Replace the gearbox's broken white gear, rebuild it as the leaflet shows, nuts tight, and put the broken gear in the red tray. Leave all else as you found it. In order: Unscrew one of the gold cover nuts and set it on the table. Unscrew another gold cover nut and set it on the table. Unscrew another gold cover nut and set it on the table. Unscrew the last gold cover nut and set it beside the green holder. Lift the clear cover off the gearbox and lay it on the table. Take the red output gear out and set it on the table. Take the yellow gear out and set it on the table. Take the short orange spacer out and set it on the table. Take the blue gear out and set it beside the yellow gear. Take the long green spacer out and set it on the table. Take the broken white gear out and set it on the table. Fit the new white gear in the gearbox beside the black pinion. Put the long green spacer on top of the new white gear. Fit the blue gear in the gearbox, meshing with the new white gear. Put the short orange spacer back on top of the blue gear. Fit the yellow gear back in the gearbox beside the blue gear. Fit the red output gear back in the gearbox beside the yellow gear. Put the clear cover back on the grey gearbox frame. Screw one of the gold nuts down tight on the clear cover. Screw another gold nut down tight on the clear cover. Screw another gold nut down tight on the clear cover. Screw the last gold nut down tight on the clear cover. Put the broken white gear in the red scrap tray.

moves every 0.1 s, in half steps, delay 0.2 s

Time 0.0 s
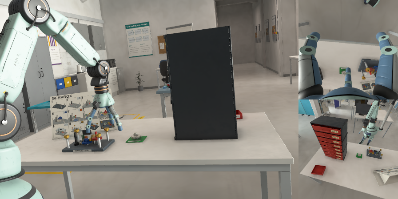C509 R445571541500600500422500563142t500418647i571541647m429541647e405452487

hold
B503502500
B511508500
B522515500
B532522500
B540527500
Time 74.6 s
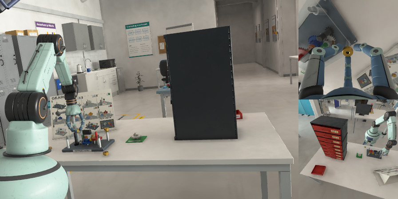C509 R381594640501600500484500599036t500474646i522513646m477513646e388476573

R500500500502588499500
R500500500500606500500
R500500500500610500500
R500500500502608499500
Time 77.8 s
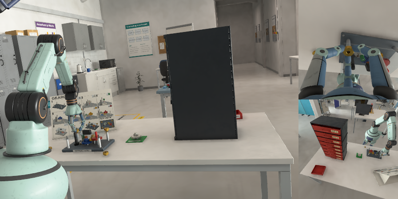C509 R381595640500600499593500462021t500482646i516510646m484508645e388476574

R500498500498384501500
R498498501501384502500
R498498501501382502500
R498498501498384501500
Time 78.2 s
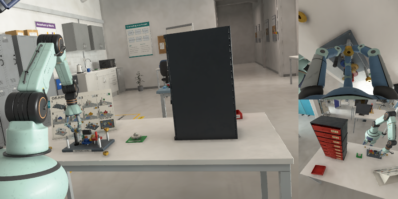C509 R381594640500600500587500548021t500482646i516510646m484508645e388476573

R498500501498384501500
R498498501500382500500
R498498501501384502500
R497500499498384501500
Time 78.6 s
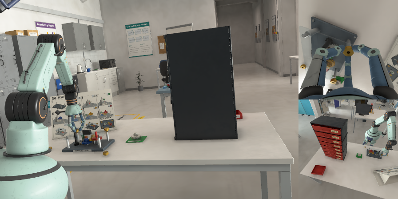C509 R381594640501600500517500598021t500482646i515510645m484508645e388476573

R497498499498384501500t500513494i485487491m518494491
R497498499498382501500
R497498499498384501500
R497500499498384501500
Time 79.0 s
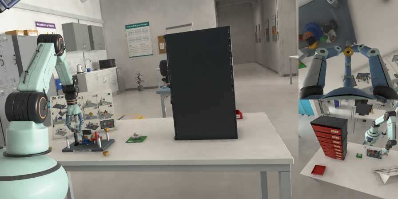C509 R381594640500600500434500576021t500482646i515510646m484508645e388476573

R497500499501384502500
R497498499501384502500
R497498499498384501500
R498500497498384501500t500514493m517495491
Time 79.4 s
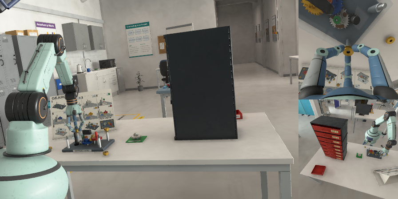C509 R381594640500600500400500507020t500482646i516509646m484508645e388476573

R498500497500382500500
R499498498500382500500
R499498498498384501500
R499500498498392501500
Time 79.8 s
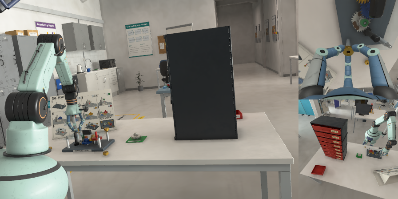C509 R381594640500600500432500427020t500481646i516509646m485508645e388476573

R499500498500432500500
R499498498500476500500
Rt500512494i486489491m513497494
Rt500513494i484488490m515495493
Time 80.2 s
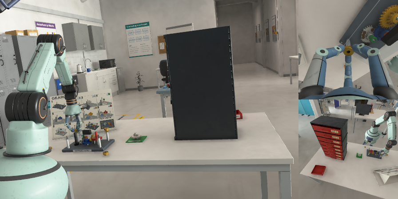C509 R381594640500600499489499401020t500482646i517509646m485509645e388476573

Rt500511495i487491492m512496494
Rt500504499i495497498m504498499
Rt500499500i500501500m499500500
Rt500497500i502502500m497501500
Rt500495500i504502500m496503500
Rt500494500i505504500m494504501
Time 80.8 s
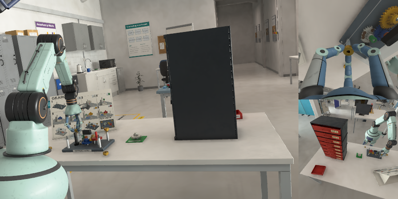C509 R381594640500600499489499401024t500480647i518510647m484509646e388476573

Ri504503500
Rm496502501
R500500500500508500500
R500500500502550499500
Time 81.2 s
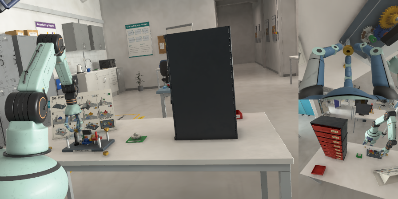C509 R381594640500600499489499401036t500473647i523513646m478513646e388476573

R500500500502594499500
R500500500500612500500
R501502502500616500500
R500502500500616500500
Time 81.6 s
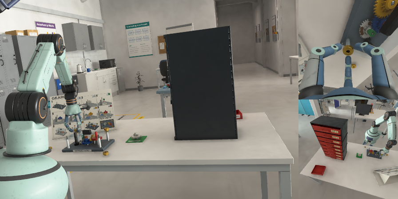C509 R380594640500600500443500418038t500473647i524513646m477513646e388476573

R500500500500616500500
R500498500501616497500
R500500500501616497500
R500500500500616500500
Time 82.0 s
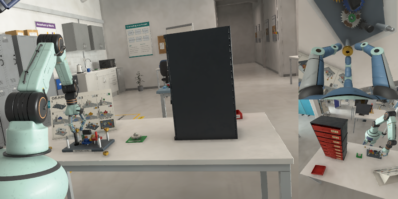C509 R381594640500600500400500492038t500473647i524513646m477513646e388476573

R500500500500616500500
R500500500500618500500
R500500500502616499500
R500500500502616499500
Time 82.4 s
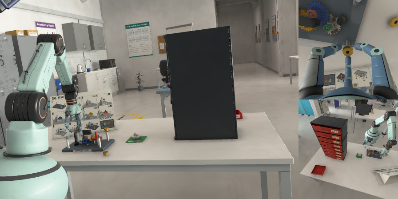C509 R381594640500600500423500564038t500473647i524513646m477513646e388476573

R500500500500616500500
R500500500500618500500
R500500500500618500500
R500500500500616500500
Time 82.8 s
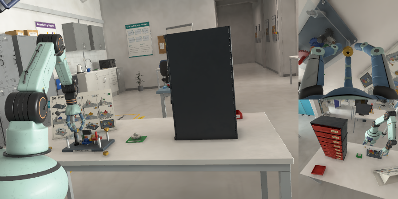C509 R381594640500600500502500600038t500473647i524513646m477513646e388476573

R500500500502616499500
R500500500501616497500
R500500500500616500500
R500500500500616500500
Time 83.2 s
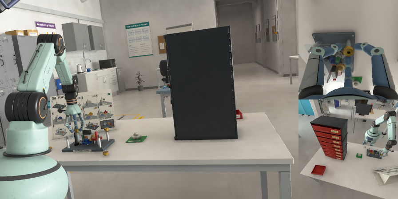C509 R381594640500600500585500552038t500473647i524513646m477513646e388476573

R502500499502616499500
R500500500501618497500
R500500500500618500500
R500500500500616500500
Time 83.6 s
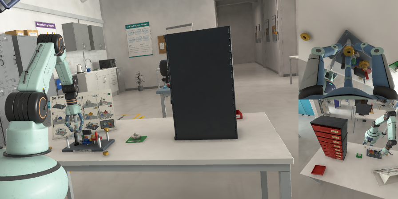C509 R381594640500600500594500466038t500473647i524513646m477513646e388476573

R500500500502608499500
R498500501501568497500
hold
R500500500500502500500
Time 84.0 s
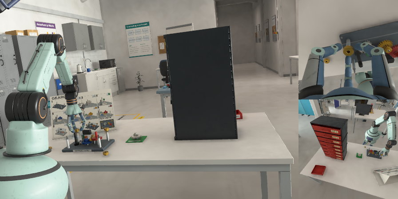C509 R381594640500600500546500411038t500473647i524513646m477513646e388476573

hold
Rt500505500i496498500m504498500
hold
Rt500505500i496498500m504498500
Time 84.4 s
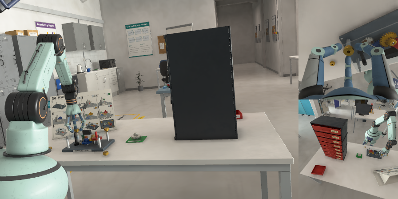C509 R381594640500600500536500407038t500473647i524513646m477513646e388476573

Rt500504500i496498500m504498500
Rt500501500i499500500m501499500
Rt500505498i494497497m506496497
Rt500509496i488493494m511494494
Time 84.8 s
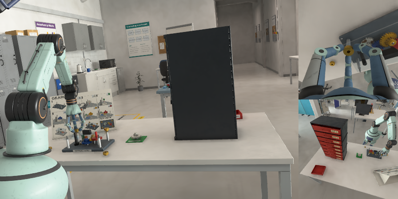C509 R381594640500600500536500407026t500480647i519511647m482511647e388476573

Rt500506497i492495496m507496496
R500500500500492500500t500506497i491495496m508496497
R500500500498452501500t500508497i489494495m509495496
R500500500498406501500t500509496i488493494m510494495
R499498498501388502500i487492494m511494494
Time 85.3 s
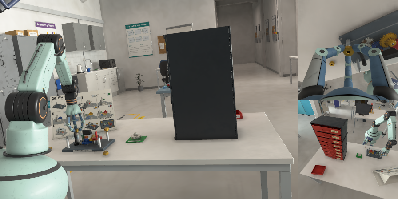C509 R381594640500600500539500408022t500481646i518510646m484509645e388476573

R499498498501384502500t500510495i486491493m514493493
R500500500498384501500t500512495i484490492m515492492
R500500500498382501500t500513494i484489491m516492491
R500498500500382500500t500512494
